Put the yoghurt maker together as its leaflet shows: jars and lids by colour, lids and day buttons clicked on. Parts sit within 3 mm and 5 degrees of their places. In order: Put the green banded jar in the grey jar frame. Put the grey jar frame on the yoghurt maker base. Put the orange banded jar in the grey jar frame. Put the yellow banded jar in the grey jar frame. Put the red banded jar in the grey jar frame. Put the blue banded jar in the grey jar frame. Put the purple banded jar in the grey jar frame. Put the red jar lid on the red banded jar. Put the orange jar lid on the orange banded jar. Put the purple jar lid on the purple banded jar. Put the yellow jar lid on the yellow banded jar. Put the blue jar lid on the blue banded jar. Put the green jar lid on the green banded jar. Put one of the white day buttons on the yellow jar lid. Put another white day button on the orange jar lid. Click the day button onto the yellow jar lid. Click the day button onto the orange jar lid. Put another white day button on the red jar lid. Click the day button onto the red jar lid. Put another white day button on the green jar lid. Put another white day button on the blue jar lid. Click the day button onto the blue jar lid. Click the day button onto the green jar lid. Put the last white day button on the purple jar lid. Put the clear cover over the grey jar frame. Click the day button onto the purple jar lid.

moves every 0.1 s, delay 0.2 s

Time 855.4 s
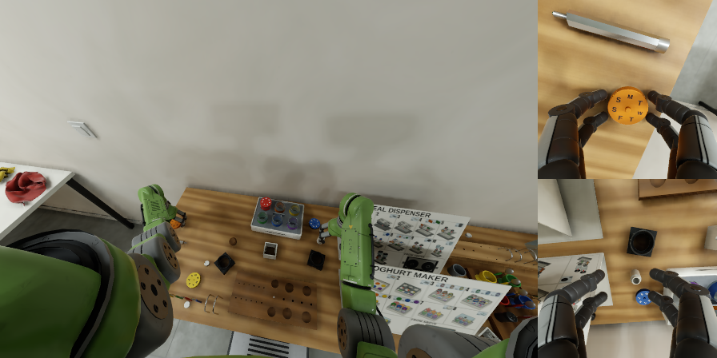C550 R568682321500600500402500522062t518461647i518539646m482539646r482461647e554636246 L379717355500600500400500493054t518535647i518465647m482464647r482535647e422630295

R546482495500502500500 Lt500495500i500505500m500506500r500495500
R548483495 Lt500495500i500506500m500506500r500495500
R549484493499502499500 Lt501500500i500506500m500501500r500494500
R549487491 Lt500489497i500517495m500517495r500483495
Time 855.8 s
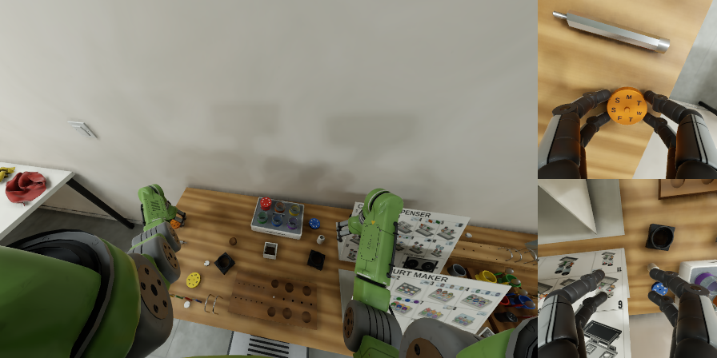C550 R585674319499600501403499524062t518461647i518539646m482539646r482461647e557632249 L379717355500600500400500493045t518530647i518469647m482468647r482531647e422630296

R550490489500502499500 Lt500477492i500533487m500534487r500467487
R550493487 Lt500467485i500544477m500545477r500455477
R548494487500502500500 L500498499t500469486i500543478m500543479r500456478
R536495490 L501494499i500542479m500542480r500457479
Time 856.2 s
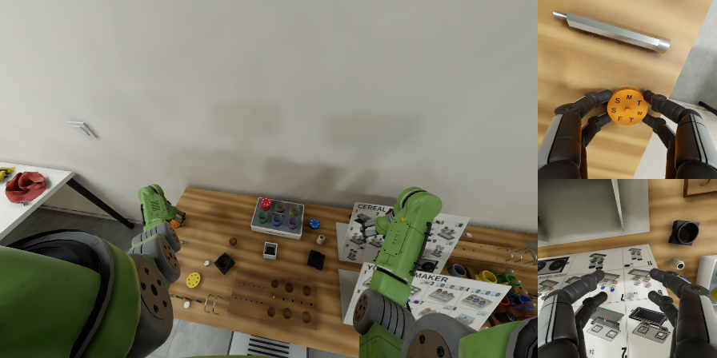C550 R605669315499600500404499526062t518461647i518539646m482539646r482461647e564628253 L379717355500600500400500493039t519527646i518472646m482472646r482529646e422630295

R524496493500501499500 L501488499
R523496494 L503482499500497500500
R528495495500501499500 L505475499500493500500
R521496496 L512469497500488500500
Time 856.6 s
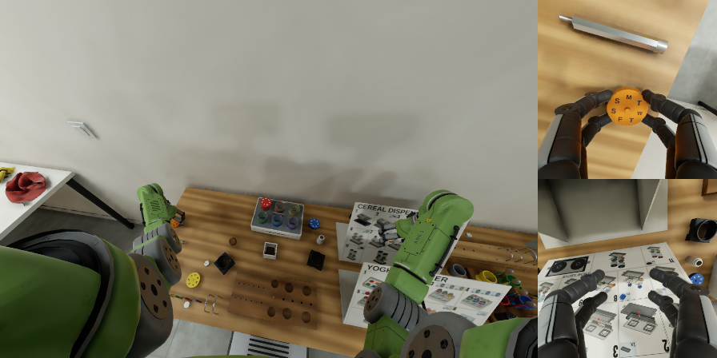C550 R620667312499600500404499528062t518461647i518539646m482539646r482461647e571625256 L379713355500600500400500492038t520526645i518473646m482472645r482528646e423631294

R509498498 L520464496500485500500
L529462496499482500500
L535461496499480500500
L541464497499480499500e519510492
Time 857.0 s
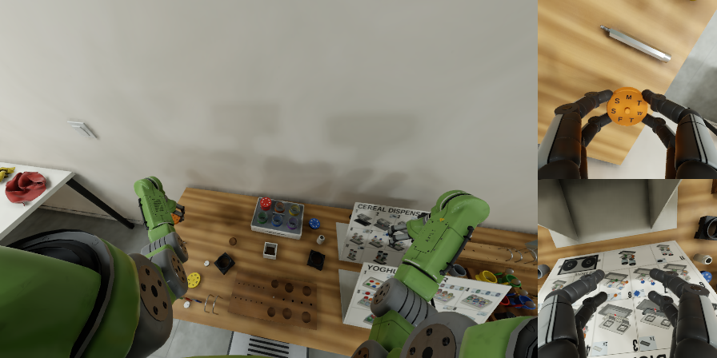C550 R626667311499600500404499528062t518461647i518539646m482539646r482461647e574624257 L387699354499600500404499472038t520526645i518473646m482472645r482528646e429636289

L545468499500480499500e519509494
L548473500499479499500e519506495
L550477499499479499500e519503496
L552480496499479499500e519504494
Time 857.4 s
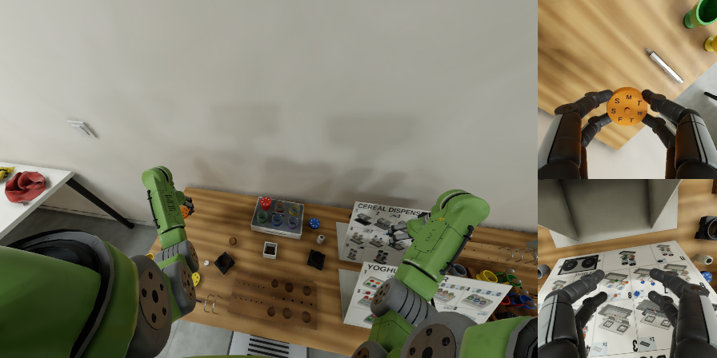C550 R625666311500600500404500528062t518461647i518539646m482539646r482461647e574623258 L402687354499600501414499448038t520526645i518473646m482472645r482528646e436639286

L549483493499481499500e517504493
L537488494499485499500e513502495
L526494496499490499500e508501498
L526497496500490499500t498471487i501542479m501542480r501458479e509501496
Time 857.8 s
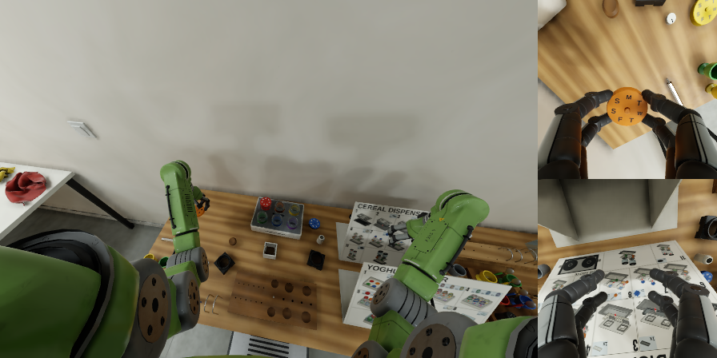C550 R625667311500600500404500529062t518461647i518539646m482539646r482461647e573624257 L423679352499600500434499425038t520526645i518473646m482472645r482528646e444642282

L530498495500489499500i501542479m501542480r501458479e510501495
L521499496500492499500i501542479m501542480r501458479e507500497
L509500498i502542479m502542480r502458479e502499500
Li502542479m502542480r502458479e500499502
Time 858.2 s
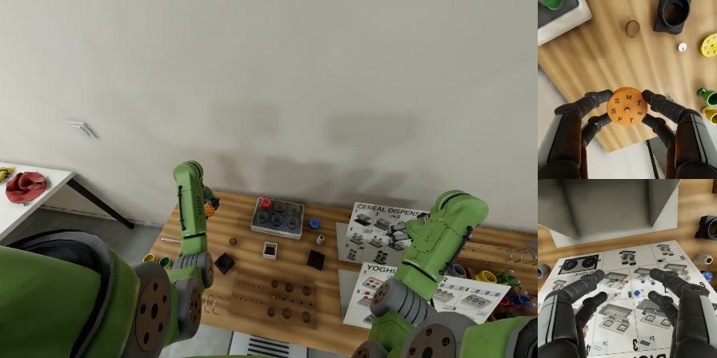C550 R625667311500600500404500529062t518461647i518539646m482539646r482461647e574624257 L434679351499600500444500417038t519526645i518473646m482472645r482528646e448643280

Li502542479m502542480r502458479
Li502542479m502542480r502458479
L499499499i502542479m502542480r502458479 B500497500
Li502542479m502542480r502458479 B499492500
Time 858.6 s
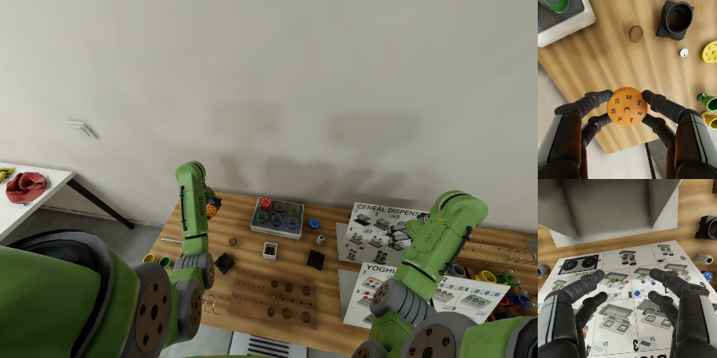C550 R625667311500600500404500529062t518461647i518539646m482539646r482461647e574624257 L434679351500600500445500417038t519526645i518473646m482472645r482528646e448643280

Li502542479m502542480r502458479 B498485500
Li502542479m502542480r502458479 B498478500
Li502542479m502542480r502458479 B497472500
Li502542479m502542480r502458479 B496466500
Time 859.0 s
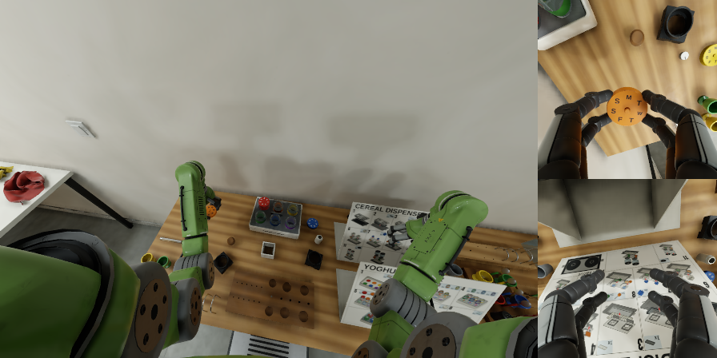C550 R626667311500600500404500529062t518461647i518539646m482539646r482461647e574624257 L435679350500600500445500417038t519526645i518473646m482472645r482528646e449643279

Li502542479m502542480r502458479 B496461500
Li502542479m502542480r502458479 B496455500
Li502542479m502542480r502458479 B495451500
Li502542479m502542480r502458479 B494447500
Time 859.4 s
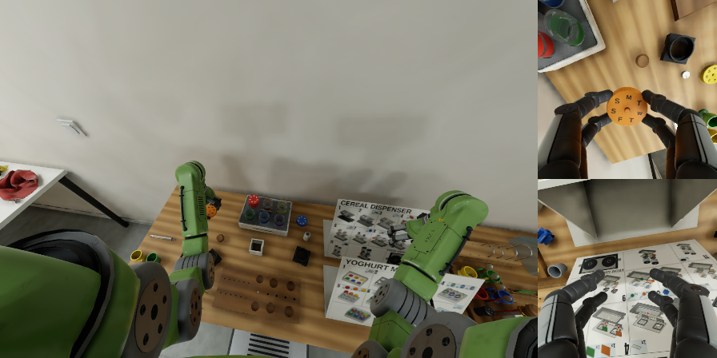C550 R626667311500600500404500529062t518461647i518539646m482539646r482461647e574624257 L434679351500600500445500417038t519526645i518473646m482472645r482528646e449643280

Li502542479m502542481r502458479 B494443500
Li502542479m502542481r502458479 B494439500
Li502542479m502542481r502458479 B494436500
Li502542479m502542480r502458479 B493434500
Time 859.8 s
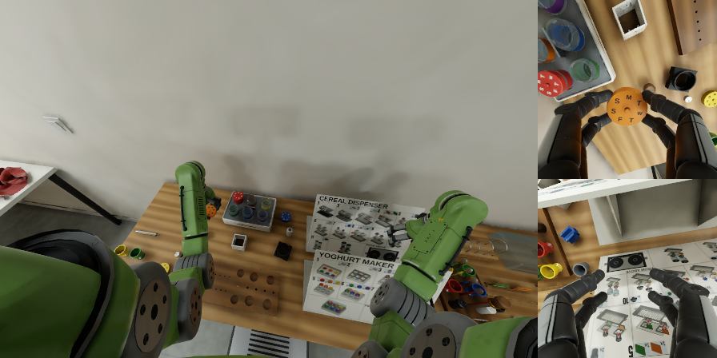C550 R626667311500600500404500529062t518461647i518539646m482539646r482461647e571624258 L435679351500600500445500417038t519526645i518473646m482472645r482528646e446643280

Li502542479m502542480r502458479 B493433500
Li502542479m503542480r502458479 B493432500
Li503542479m503542480r503458479 B493431500
Li503542479m503542480r503458479 B493431500
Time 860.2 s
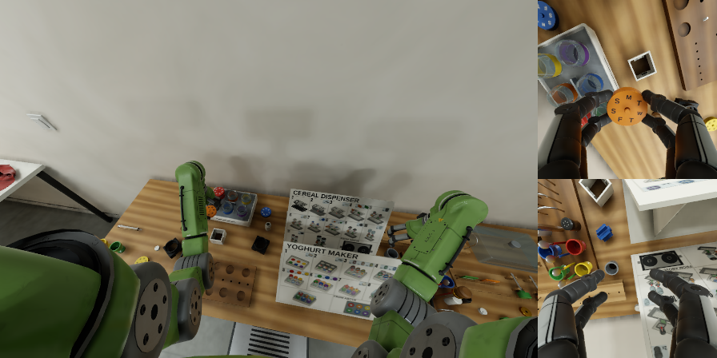C550 R625667311500600500404500529062t518461647i518539646m482539646r482461647e573624257 L434679351500600500445500417038t519526645i518473646m482472646r482528646e448643280

Li503542479m503542480r503458479 B493432500
Li503542479m503542481r503458479 B493433500
Li503542479m503542481r503458479 B493435500
Li503542479m503542481r503458479 B493438500
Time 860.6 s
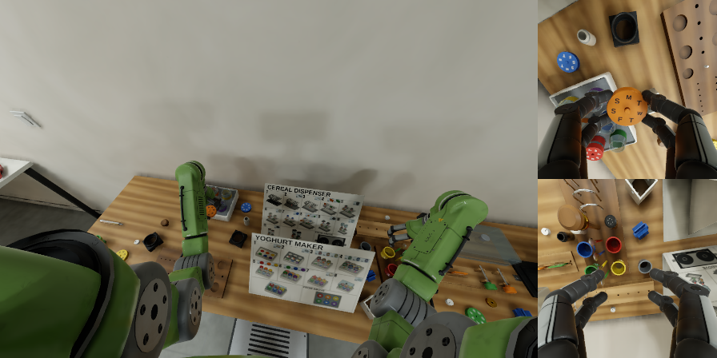C550 R625667311500600500404500529062t518461647i518539646m482539646r482461647e573624257 L434679351500600500445500417038t519526645i518473646m482472646r482528646e448643280

Li503542479m503542480r503458479 B494441500
Li503542479m503542480r503458479 B494445500
Li503542479m503542481r503458479 B495449500
Li503542479m503542481r503458479 B495454500
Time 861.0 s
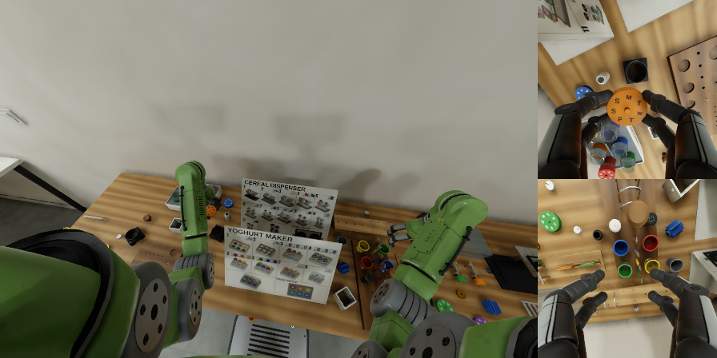C550 R625667311499600500404499529062t518461647i518539646m482539646r482461647e573624258 L434679351500600500445500417038t519526645i518473646m482472646r482528646e447643280

L498500499i503542479m503542481r503458479 B496459500
Li503542479m503542481r503458479 B496464500
Li503542479m503542481r503458479 B497469500
Li503542479m503542481r503458479 B497476500
